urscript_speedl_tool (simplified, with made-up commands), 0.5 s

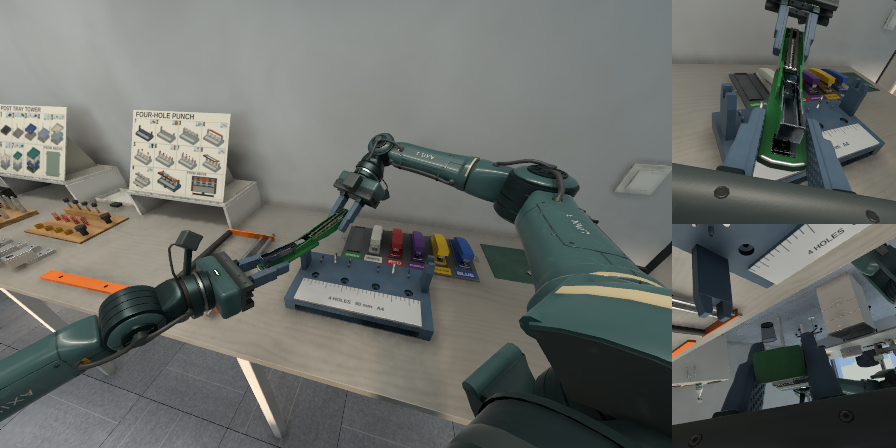R 3 287 436, -53 66 -53, 71 0 -71, 30. L -115 301 319, 70 20 69, 71 -1 -71, 34. Base. Camera 1344, 0 55 83, 100 0 0

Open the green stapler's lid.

right: speedl(in_tool([0.000, -0.001, -0.031, 0.00, 0.00, 0.00]), a=5)
right: rq_move(161)
left: speedl(in_tool([0.000, 0.000, 0.000, 0.00, 0.00, 0.00]), a=5)
left: rq_move(209)
set_base([0.000, 0.000, 0.000])
